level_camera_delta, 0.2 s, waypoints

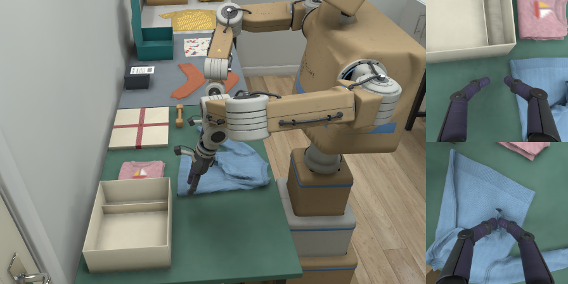R -39 832 1043, -17 97 -18, -42 9 90, 0, tips 0 -7 147, 0 9 148. L -81 797 832, -34 94 4, 0 -5 100, 25, tips 0 21 146, 0 -20 147. Base. Camera 1694, -1 60 80, 100 1 0

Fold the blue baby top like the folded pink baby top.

R496500508498516499500t500518490i500472485 L500500500500500500501t500500500i500500500 B500500500
